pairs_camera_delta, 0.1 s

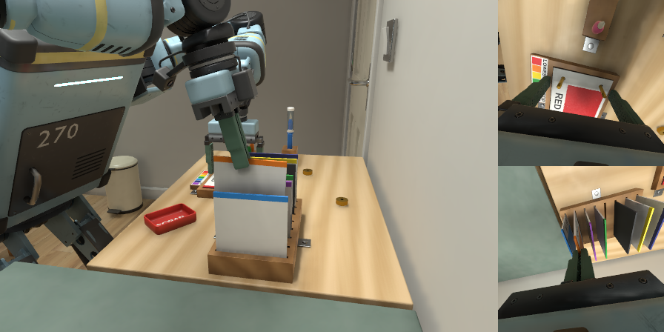R -11 -11 484, 27 92 28, 20 -34 92, 3. L -35 9 845, 1 95 32, 98 5 -19, 110. Base. Camera 320, -2 -94 -33

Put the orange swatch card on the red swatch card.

R: position x=-26 y=-37 z=-7 rotation rx=-0.1 ry=-0.1 rz=+0.1 grip=-3 | L: position x=+0 y=+0 z=+0
